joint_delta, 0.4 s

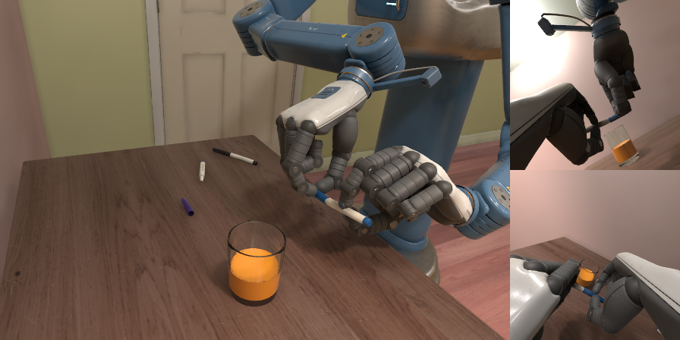R joints 59 -10 -89 83 9 -82 97, 641 383 101, 20 24 -95, 98 2 21, 0, tips 23 53 154, 26 77 157, 9 64 88, -14 61 79, -31 60 72. L joints -18 13 22 106 -38 28 62, 640 451 113, 93 -14 -34, -34 2 -94, 0, tips 23 -52 155, 26 -76 158, 9 -64 89, -14 -61 80, -31 -60 72. Torso joints 379. Camera 983 772 394, -46 -77 -44, -87 49 6

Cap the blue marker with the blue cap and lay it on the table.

R494536505521500592486500t507518491i505479485m500500499r500500500l501500500 L500500500500500499500500t505479489i505521486m500500500r500500500l501501501
